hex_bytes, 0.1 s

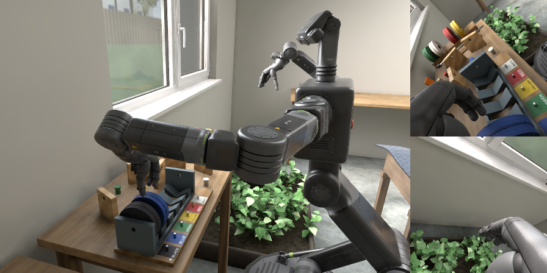R 354 229 1513, 0 100 0, -62 0 79, 96, tips 15 -12 123, 21 106 124, 4 106 125, -13 107 122, -28 104 102. L -152 374 654, -3 100 3, -26 2 -96, 36, tips 14 -21 124, 24 -72 126, 7 -73 126, -10 -41 59, -22 -41 53. Base. Camera 534, 0 33 94, 100 -1 0

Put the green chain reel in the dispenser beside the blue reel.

8008008008008008000008008008008008008008008008008008008008008008007C36ED7D87F87FA7309F2800800800800800800800800800800800800800800800800800800
